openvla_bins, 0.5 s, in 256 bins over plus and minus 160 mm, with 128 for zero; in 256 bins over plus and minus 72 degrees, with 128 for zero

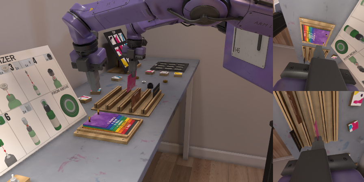R -19 -75 1162, -7 94 32, -95 -17 27, 1. L -127 -15 816, 10 82 57, -95 -9 30, 0. Base. Camera 1273, -1 -95 -32

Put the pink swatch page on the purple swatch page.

97 144 68 130 114 160 1 128 128 128 128 128 128 0 128 128 128
